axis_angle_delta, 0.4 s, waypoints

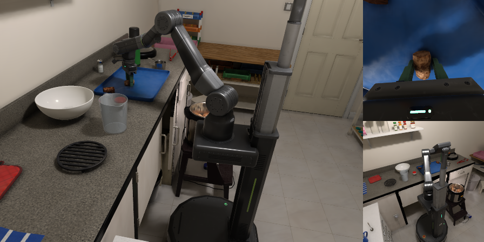R 596 -341 1005, 0 0 -100, 61 -79 0, 43. Base. Camera 154 1137 1640, 7 -86 -50, -99 -11 6

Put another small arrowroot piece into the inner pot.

position: -0.1 0.0 0.0; rotation: -0.81 -0.08 -0.58 0.1; gripper: 3.7
base: 0.0 0.0 0.0
